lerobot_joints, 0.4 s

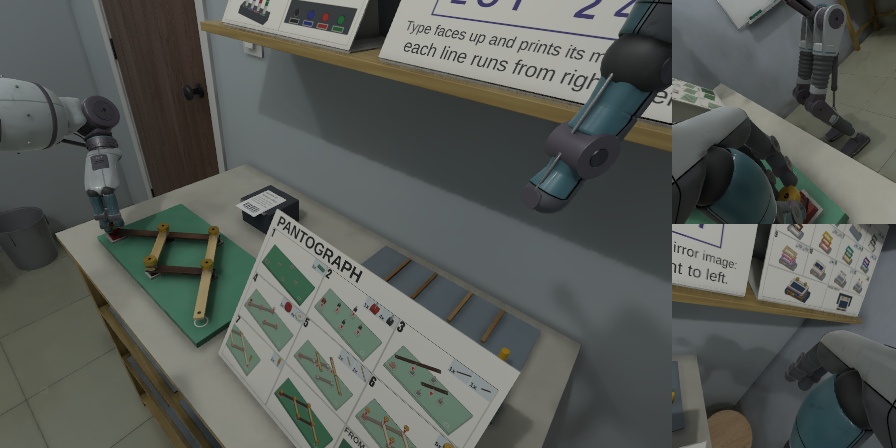R joints 149 38 -81 117 -92 115 -78, 590 -99 522, 0 -1 -100, 87 -50 0, 119, tips 21 -14 152, 30 130 154, 6 130 155. L joints 120 105 -109 80 128 -98 -125, 314 766 66, -1 -9 -100, 11 99 -9, 12, tips 29 -42 152, 34 -79 155, 8 -70 152. Torso joints 434. Base. Camera 334 -136 609, 48 66 -58, 83 -56 6
{"right_j1.pos": 148.9, "right_j2.pos": 38.1, "right_j3.pos": -81.1, "right_j4.pos": 116.6, "right_j5.pos": -91.6, "right_j6.pos": 115.1, "right_j7.pos": -78.1, "right_grip.pos": 100, "right_thumb_x.pos": 21.3, "right_thumb_y.pos": -13.6, "right_thumb_z.pos": 151.9, "right_index_x.pos": 29.9, "right_index_y.pos": 129.6, "right_index_z.pos": 153.6, "right_middle_x.pos": 5.8, "right_middle_y.pos": 130.3, "right_middle_z.pos": 154.5, "left_j1.pos": 119.7, "left_j2.pos": 105.0, "left_j3.pos": -108.6, "left_j4.pos": 79.7, "left_j5.pos": 127.6, "left_j6.pos": -97.6, "left_j7.pos": -124.8, "left_grip.pos": 10, "left_thumb_x.pos": 29.1, "left_thumb_y.pos": -42.2, "left_thumb_z.pos": 152.3, "left_index_x.pos": 33.9, "left_index_y.pos": -79.1, "left_index_z.pos": 155.3, "left_middle_x.pos": 7.6, "left_middle_y.pos": -69.8, "left_middle_z.pos": 151.8, "t1.pos": 433.9, "forward.pos": 0.0, "left.pos": 0.0, "turn_left.pos": 0.0}

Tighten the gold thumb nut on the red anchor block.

{"right_j1.pos": 148.9, "right_j2.pos": 38.2, "right_j3.pos": -81.1, "right_j4.pos": 116.7, "right_j5.pos": -91.5, "right_j6.pos": 115.1, "right_j7.pos": -78.0, "right_grip.pos": 100, "right_thumb_x.pos": 21.2, "right_thumb_y.pos": -13.5, "right_thumb_z.pos": 151.9, "right_index_x.pos": 30.0, "right_index_y.pos": 129.5, "right_index_z.pos": 153.6, "right_middle_x.pos": 5.7, "right_middle_y.pos": 130.2, "right_middle_z.pos": 154.5, "left_j1.pos": 119.7, "left_j2.pos": 110.4, "left_j3.pos": -108.1, "left_j4.pos": 82.8, "left_j5.pos": 131.9, "left_j6.pos": -86.8, "left_j7.pos": -110.3, "left_grip.pos": 12, "left_thumb_x.pos": 30.2, "left_thumb_y.pos": -41.8, "left_thumb_z.pos": 152.3, "left_index_x.pos": 33.7, "left_index_y.pos": -79.7, "left_index_z.pos": 155.4, "left_middle_x.pos": 7.7, "left_middle_y.pos": -70.5, "left_middle_z.pos": 151.4, "t1.pos": 434.1, "forward.pos": 0.1, "left.pos": -0.1, "turn_left.pos": 0.0}
